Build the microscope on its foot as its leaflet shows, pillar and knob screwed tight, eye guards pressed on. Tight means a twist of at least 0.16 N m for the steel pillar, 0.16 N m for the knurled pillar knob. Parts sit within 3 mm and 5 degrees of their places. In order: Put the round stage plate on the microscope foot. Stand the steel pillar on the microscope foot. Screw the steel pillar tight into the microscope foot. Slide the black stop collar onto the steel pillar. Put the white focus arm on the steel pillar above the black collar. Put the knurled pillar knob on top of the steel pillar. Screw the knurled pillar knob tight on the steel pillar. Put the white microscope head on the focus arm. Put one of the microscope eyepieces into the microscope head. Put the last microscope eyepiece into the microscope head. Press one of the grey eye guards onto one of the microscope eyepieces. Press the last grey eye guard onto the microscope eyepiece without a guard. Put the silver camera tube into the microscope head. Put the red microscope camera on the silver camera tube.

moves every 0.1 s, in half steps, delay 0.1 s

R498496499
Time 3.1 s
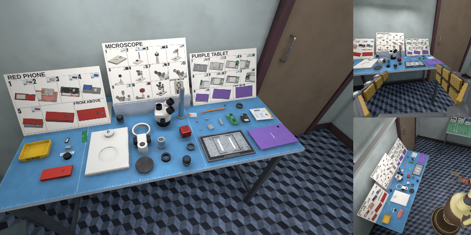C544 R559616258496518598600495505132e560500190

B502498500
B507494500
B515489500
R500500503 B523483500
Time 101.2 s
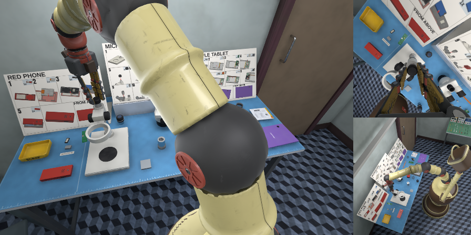C544 R419613395500600498548502588030e484515318

hold
hold
hold
hold
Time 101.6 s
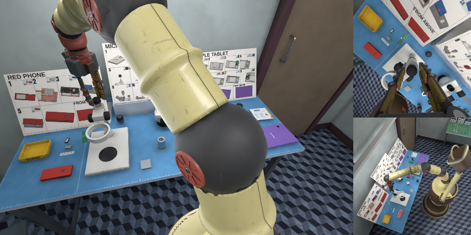C544 R419614395501600498548501588042e484515318

R504494498500496500500
R503496500500472500500
R503496500499442502500
R501496498499412502500
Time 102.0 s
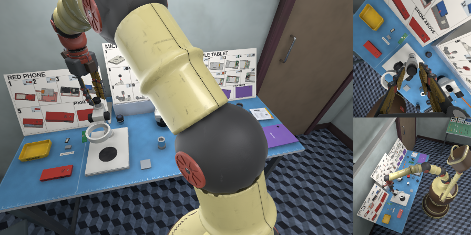C544 R419614395501600499541501591042e484515318

R504496498502392501500
R502496497502384501500
R502496497500382500500
R501496498500382500500
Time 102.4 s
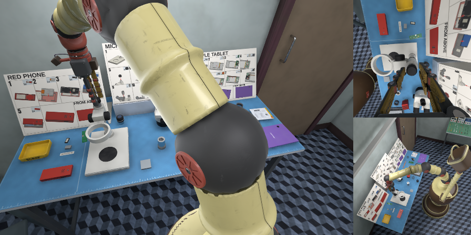C544 R419614395501600499471501596042e484515317

R503498500500380500500
R504496498500380500500
R504496498500382500500
R502496497500382500500
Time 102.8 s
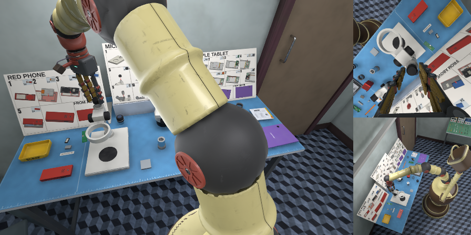C544 R419614395502600500409502541042e484515317

R501496498500382500500
R501494498500382500500
R503496500499380502500
R504496498499380502500
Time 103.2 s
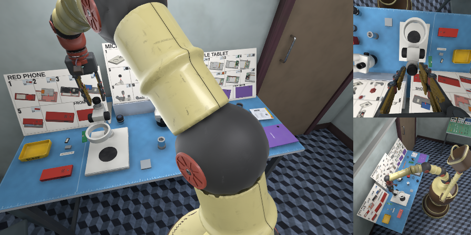C544 R419614395501600500414501449042e485515317

R504496498500382500500
R501496498500382500500
R500496497500382500500
R502496497500382500500
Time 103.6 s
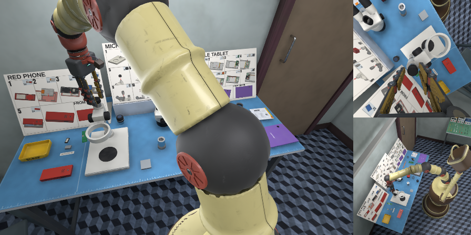C544 R419614395501600500483500402042e485515317

R502496497500380500500
R502496497500380500500
R501496498500382500500
R501496498500382500500
